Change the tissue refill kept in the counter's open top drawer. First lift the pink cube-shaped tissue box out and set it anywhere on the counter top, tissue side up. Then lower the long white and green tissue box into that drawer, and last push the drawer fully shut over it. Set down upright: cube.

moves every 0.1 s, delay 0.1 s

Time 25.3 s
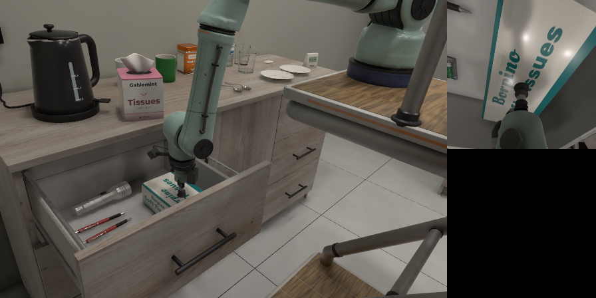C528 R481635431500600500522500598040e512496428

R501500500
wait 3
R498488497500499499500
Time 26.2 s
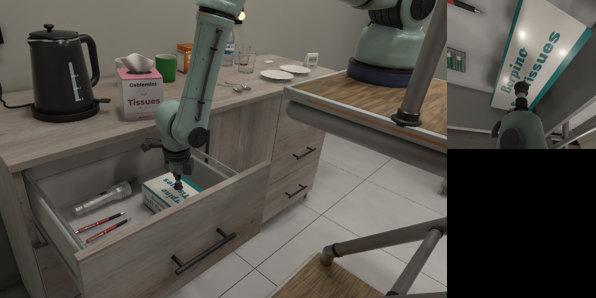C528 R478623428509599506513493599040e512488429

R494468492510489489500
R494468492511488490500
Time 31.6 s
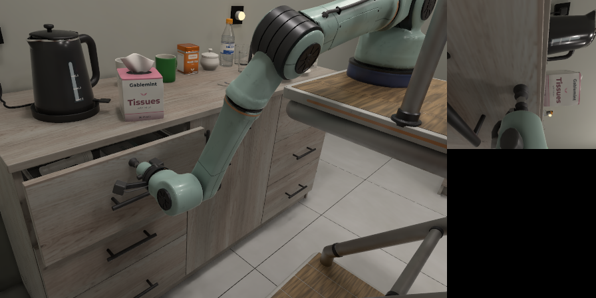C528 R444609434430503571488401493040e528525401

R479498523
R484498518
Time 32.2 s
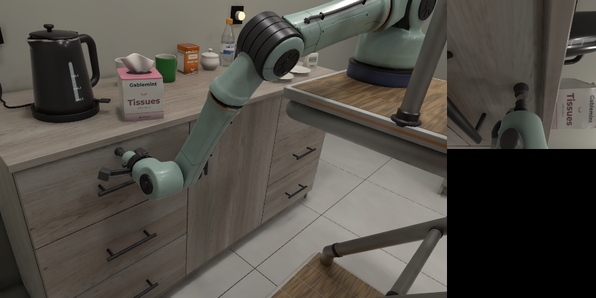C528 R436609443430503571488401493040e524528408

hold
hold
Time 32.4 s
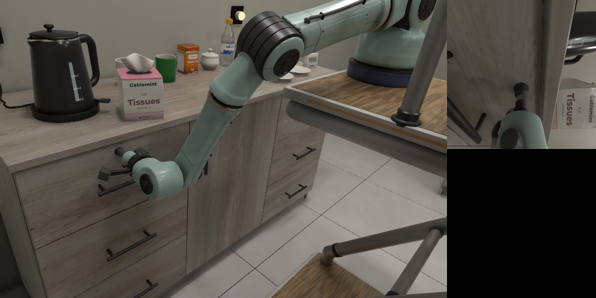C528 R436609443430503571488401493040e524528408

hold
hold
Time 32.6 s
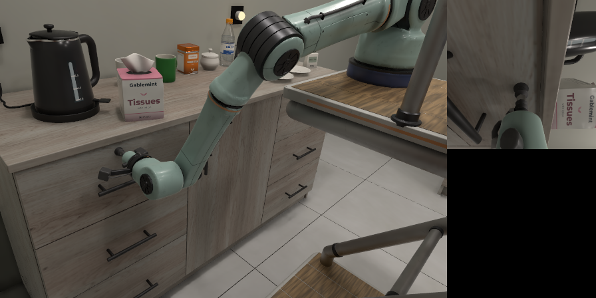C528 R436609443430503571488401493040e524528408

hold
R509498492
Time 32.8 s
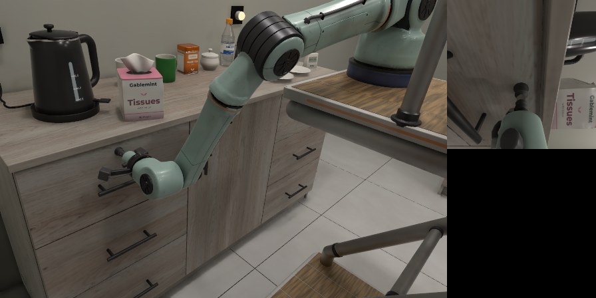C528 R436609443430503571488401493040e524528408

R519498482
R527497473
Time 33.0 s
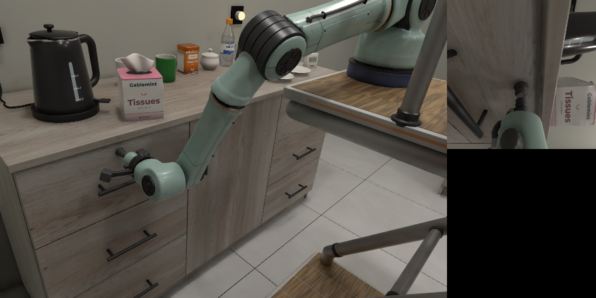C528 R440609439430503571488401493040e526526405

R531497469
R527497473
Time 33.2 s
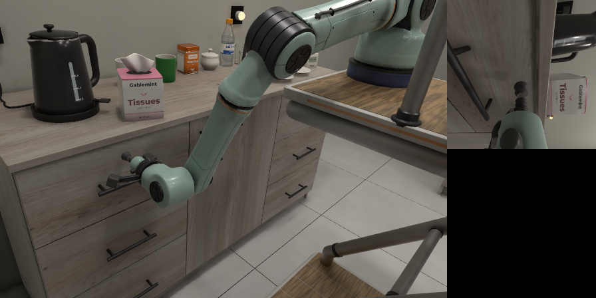C528 R446608433430503571488401493040e529524400

R520498480
R511499489
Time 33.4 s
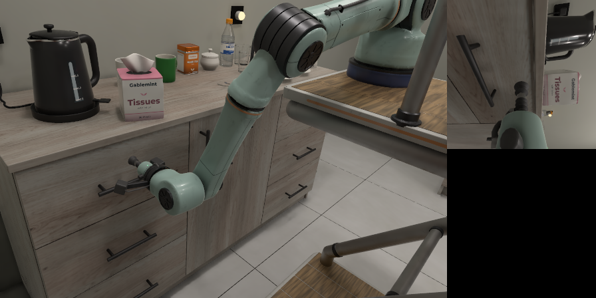C528 R451608428430503571488401493040e532523397

R505499497
hold
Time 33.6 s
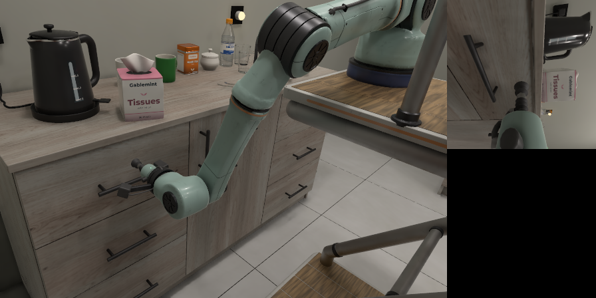C528 R452608427430503571488401493040e532522396

hold
hold
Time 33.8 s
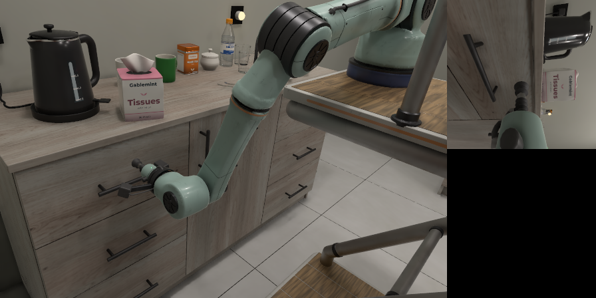C528 R452608427430503571488401493040e532522396

hold
R501499500
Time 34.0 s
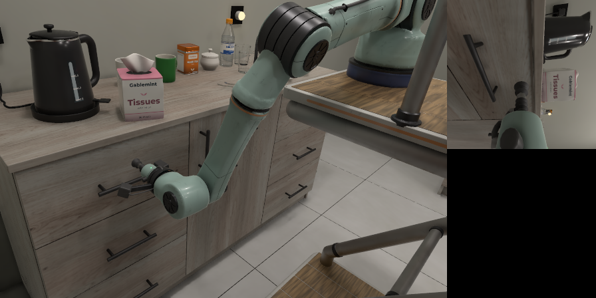C528 R452608427430503571488401493040e532522396

hold
hold
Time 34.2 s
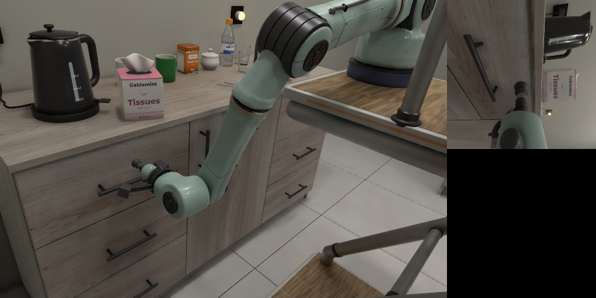C528 R452608427430503571488401493040e532523396

hold
hold
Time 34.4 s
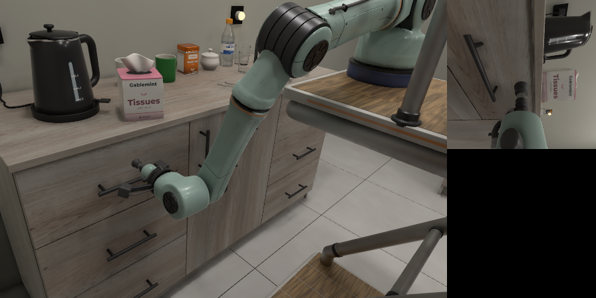C528 R452608427430503571488401493040e532523396

done
